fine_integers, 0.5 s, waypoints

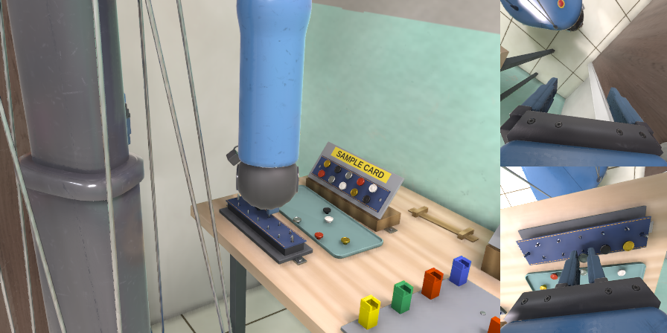R 327 -128 63, 0 0 -100, 57 82 0, 19. L 371 341 137, 0 0 -100, 5 100 0, 94. Base. Camera -652 -490 617, 84 36 -40, 40 -92 2
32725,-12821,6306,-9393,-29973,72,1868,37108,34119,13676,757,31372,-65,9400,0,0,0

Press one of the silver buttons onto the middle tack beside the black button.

32672,-12847,5527,-9378,-29966,63,0,37142,34126,13650,758,31376,-67,9400,-1,-2,-1
